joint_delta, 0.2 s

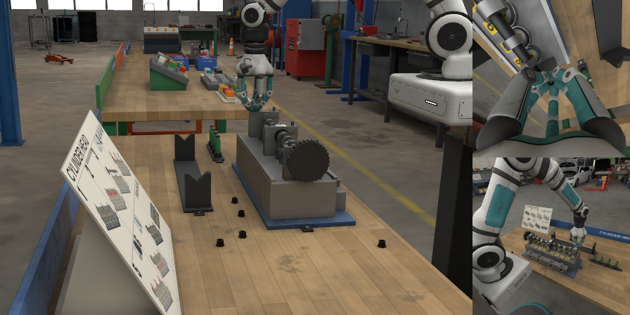R joints 27 26 109 0 45 54, 512 -229 189, 0 0 -100, 15 -99 0, 7, tips 0 -11 145, 8 -9 145, 9 7 145, -2 12 145, -12 2 145. Torso joints 733. Base. Camera 825 1316 466, -16 -95 -26, -99 17 1

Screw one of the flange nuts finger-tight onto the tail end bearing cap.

R503499500507501657493t500513491i485518487m482490488r505478487l522492488 B500500500
